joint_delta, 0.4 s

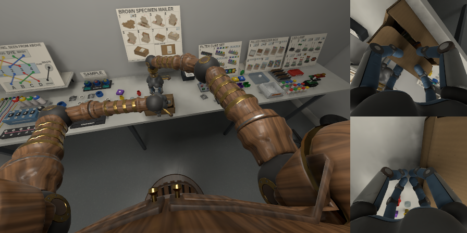R joints 0 86 -113 46 103 -70 -90, 846 43 59, 1 0 -100, -70 72 -1, 13, tips 0 -17 179, 16 -1 178, 0 16 178, -17 -1 178. L joints 35 70 -102 125 25 -91 89, 666 32 136, 66 -2 -75, -75 2 -66, 59, tips 0 41 174, 34 2 171, 0 -38 173, -34 3 171. Torso joints 386. Base. Head -8 56. Camera 109 -8 769, 56 -8 -83, -14 -99 0

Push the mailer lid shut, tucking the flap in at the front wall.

R500500499502499501502503i502502501m501503501r500500500 L508474421502371514547536t500516506i537498511m500478506r463495511 B500500500
